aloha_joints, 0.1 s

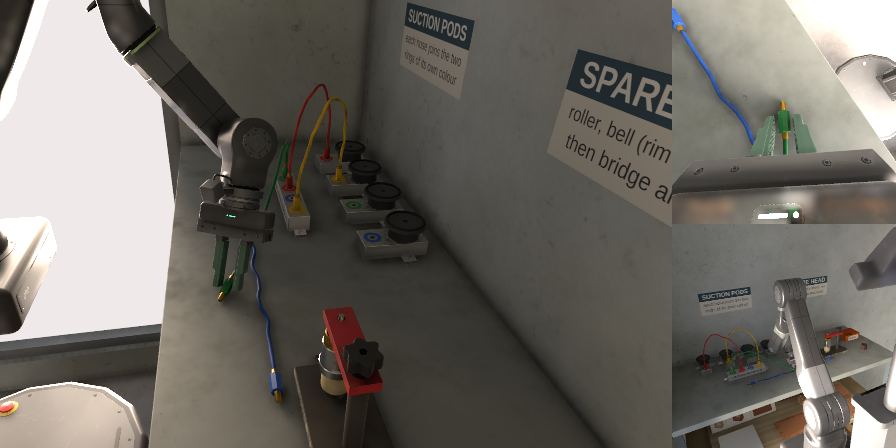R joints 4 47 94 -29 54 -45, 504 -176 20, -21 -38 -90, -88 48 0, 23. Torso joints 464. Base. Camera 497 -794 483, 24 83 -50, 97 -25 6
[0.068, 0.824, 1.637, -0.510, 0.945, -0.779, 0.21, 0.464, 0.000, 0.000, 0.000]

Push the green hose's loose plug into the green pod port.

[0.067, 0.826, 1.636, -0.510, 0.944, -0.778, 0.00, 0.464, 0.000, 0.000, 0.000]
